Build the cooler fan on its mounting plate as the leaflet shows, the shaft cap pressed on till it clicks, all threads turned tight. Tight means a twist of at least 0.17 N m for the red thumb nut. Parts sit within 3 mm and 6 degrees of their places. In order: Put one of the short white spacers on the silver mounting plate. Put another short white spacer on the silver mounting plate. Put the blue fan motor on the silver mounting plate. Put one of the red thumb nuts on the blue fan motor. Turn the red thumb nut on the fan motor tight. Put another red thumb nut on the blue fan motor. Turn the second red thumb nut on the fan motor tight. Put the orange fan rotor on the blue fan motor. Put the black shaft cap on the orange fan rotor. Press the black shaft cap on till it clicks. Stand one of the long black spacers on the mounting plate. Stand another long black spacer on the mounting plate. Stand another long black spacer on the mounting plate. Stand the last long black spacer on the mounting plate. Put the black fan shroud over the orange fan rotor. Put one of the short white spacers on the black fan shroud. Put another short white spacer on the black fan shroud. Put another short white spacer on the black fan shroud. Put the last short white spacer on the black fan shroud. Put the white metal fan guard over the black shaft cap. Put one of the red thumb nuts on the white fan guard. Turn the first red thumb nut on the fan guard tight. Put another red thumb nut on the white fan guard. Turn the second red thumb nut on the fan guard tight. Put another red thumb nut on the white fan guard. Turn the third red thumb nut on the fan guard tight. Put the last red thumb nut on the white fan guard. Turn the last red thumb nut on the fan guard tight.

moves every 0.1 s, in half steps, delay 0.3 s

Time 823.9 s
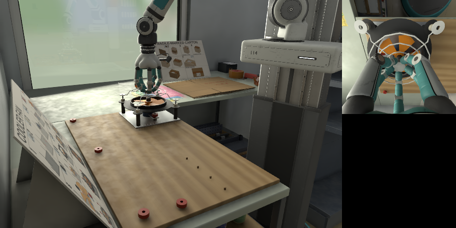C519 R477567532500600500459500409025t500481645i519493646m513517646r487517646l481494646e541426521

hold
hold
R502498500i485508490m488487491l514507491
hold
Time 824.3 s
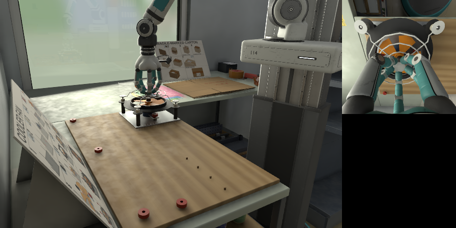C519 R477569532500600500459500409025t500481645i519493646m513517646r487517646l481494646e540427521

hold
R502502500
R502506500
R502508500
R502506500t500508496i489506494m491490494r510489493l511505494
Rt500503499i496502498m497496498r503496498l504502498
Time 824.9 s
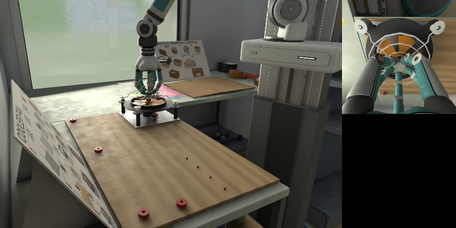C519 R477570532500600500459500409025t500481645i519493646m513518646r487517646l481494645e540427521

Rt500499500i501500500m500501500r500501500l499500500
hold
Rt500499500m500500499r500500499
Ri500500499m500500499r500500499l499500500
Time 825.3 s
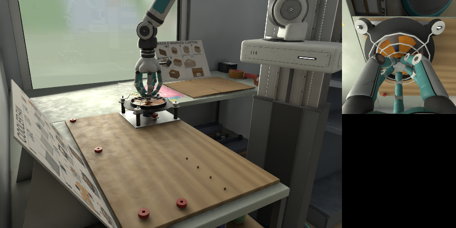C519 R477571532500600500459500409028t500480646i520493646m514519646r486518647l480494646e539428521

Rt500497500i503499500m501502500r498502500l497499500
Rt500494500i507498500m503505500r497505500l494498500
Rt500494500m504505500r497505500
Rt500495500m502502500r498503500
Rt500497501i502500501l498499501
hold
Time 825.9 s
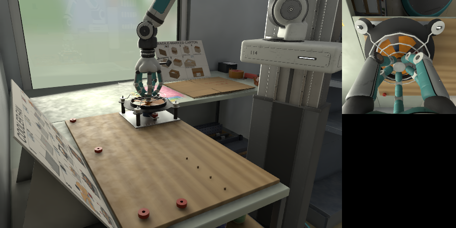C519 R477571532500600500459500409037t500475646i524491646m516522646r484522646l476492646e539428521

hold
R502488500l499500500
R501476496
R495464481500504500500
R486462459500506500500t500502500i498501500r501499501l502501500
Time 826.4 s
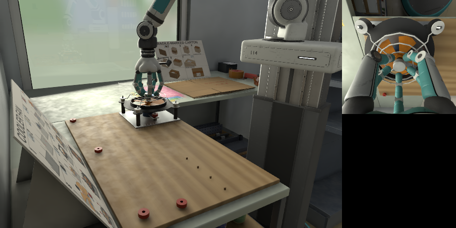C519 R477571532500600500459500409042t500471647i528491647m517523646r483523646l473491647e540427521

R474476433500510500500t500501500i499501500l501500500
R465496413500514500500t500504498i494502497m497496498r503496498l506502497
R461508403500516500500t500502500i498501500m500500501r501499500l502500500
R461512403500516500500m499498501r501498500l501500500
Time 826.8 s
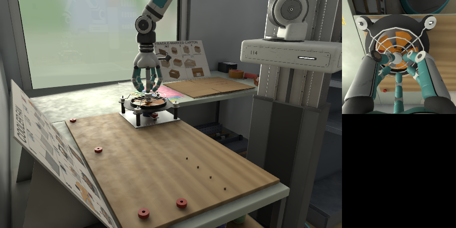C519 R475564527500600500456500410041t500472647i527491647m517523646r483523647l473491647e541425517

R463514403498516502500t500503499i495501499m498497499r504495498l504501499
R463514405498514502500t500501500i500500501m500499500r501499500l500500501
R463514405500514500500t500499500i501500500m499499500
R461512405500516500500t500499501l498500501
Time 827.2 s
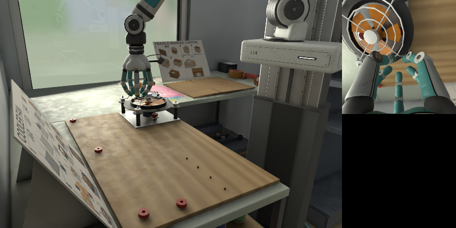C519 R467565509501600501447501415037t500474646i524492646m516522647r484521647l476492646e537429509

R461512403498516502500
R463514405498514502500
R463514405500514502500
R461514405500516502500
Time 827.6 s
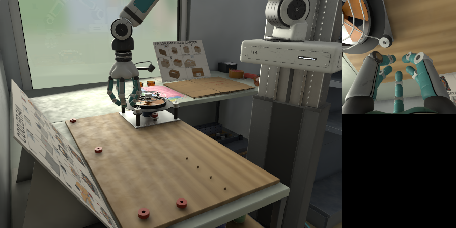C519 R459569488501600501438501422034t500475646i524492646m515520646r485520646l476492647e532436499

R463514405498516500500
R464516409498514500500
R469516426500512502500
R478518446500510502500
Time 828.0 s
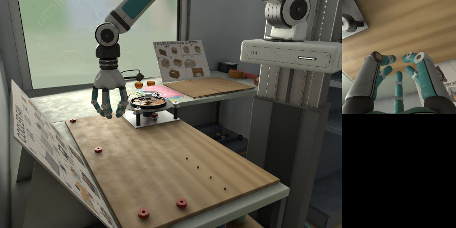C519 R449573464500600500428500430034t500475647i524492646m515520646r485520646l476492647e527450486

R490518472
R499516492
R502508500
R502504502
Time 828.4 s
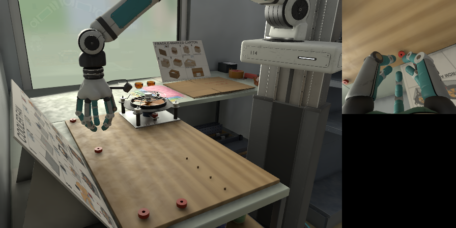C519 R443577450500600500423501437034t500475647i524492646m515520646r485520646l476492647e524461480

hold
hold
hold
R502508500
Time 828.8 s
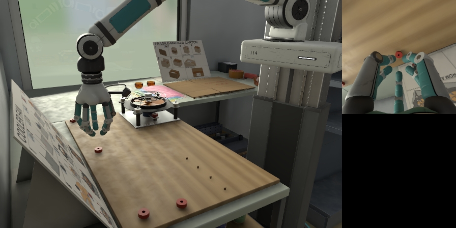C519 R443579449500600500423500437034t500475647i524492646m515520646r485520646l476492647e524462480

R502522500
R504544501
R502556502
R502552502
R502540502
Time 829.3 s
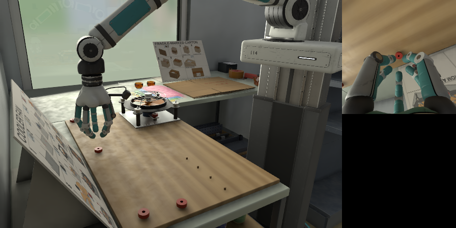C519 R443582449500600500423500437034t500475647i524492646m515520646r485520646l476492647e523465480

R502528500
R502520500
R502510500
hold
